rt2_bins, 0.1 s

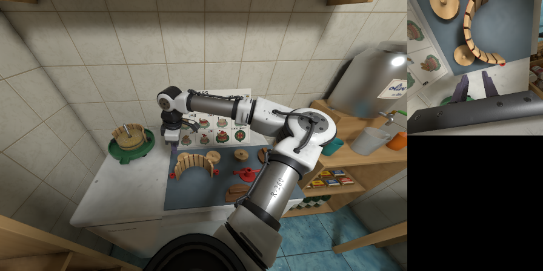R 665 50 134, 3 7 -100, -99 11 -2, 31. Base. Head -8 41. Camera 254 -12 548, 75 -11 -65, -14 -99 0

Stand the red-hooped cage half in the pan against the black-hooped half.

0 115 116 126 124 130 132 183 128 128 128 128 128
